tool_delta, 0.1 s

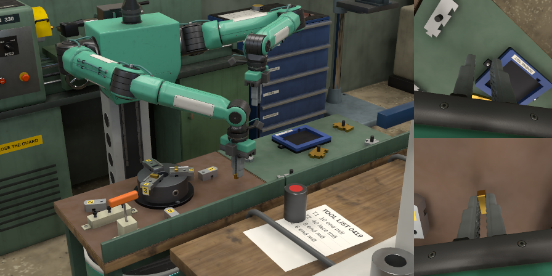R 78 891 1672, 0 100 0, 75 0 -66, 9. L 158 755 1957, -1 100 1, 45 0 89, 20. Camera 937, -1 42 91, 100 3 0

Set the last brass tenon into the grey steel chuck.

R469467465500500505491 L500500500
